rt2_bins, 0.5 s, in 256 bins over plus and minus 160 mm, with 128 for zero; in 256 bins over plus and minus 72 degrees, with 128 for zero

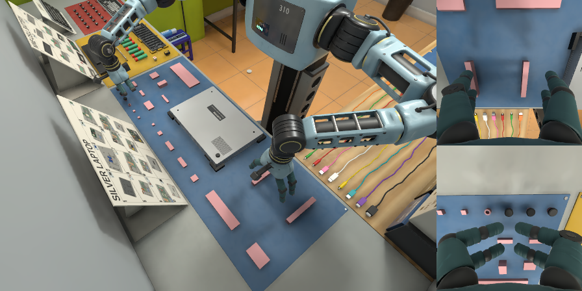R 557 -368 39, -7 0 -100, -3 -100 0, 14, tips 19 -15 109, 19 15 109, -19 15 109, -19 -15 109. L 405 323 111, 1 0 -100, -4 -100 0, 112, tips 19 66 131, 19 -66 131, -19 -66 131, -19 66 131. Base. Camera 703 467 750, -33 -44 -84, -78 62 -2

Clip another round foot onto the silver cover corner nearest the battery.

0 130 128 123 128 128 128 222 128 128 128 128 128 128 128 128 128 128 128 128 128 128 128 128 128 128 0 128 128 128 128 128 128 128 128 128 128 128 128 128 128 128
